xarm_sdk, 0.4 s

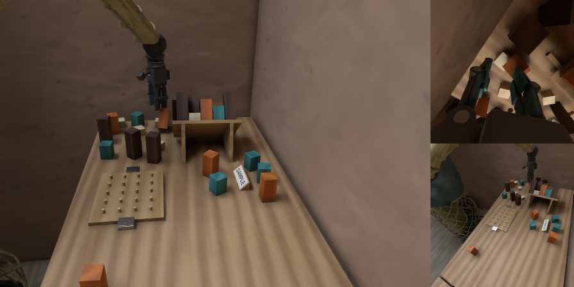R 853 93 103, 1 1 -100, -5 -100 -1, 47. Base. Camera 335 -1075 591, 50 73 -47, 83 -55 3
arm.set_servo_cartesian([853.0, 93.1, 103.4, -179.5, -0.4, -3.0])
arm.set_gripper_position(355)
base.move(0.0, 0.0, 0.0)

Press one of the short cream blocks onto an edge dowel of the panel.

arm.set_servo_cartesian([853.4, 92.2, 103.0, -179.5, -0.4, 6.9])
arm.set_gripper_position(352)
base.move(0.1, 0.0, 0.0)
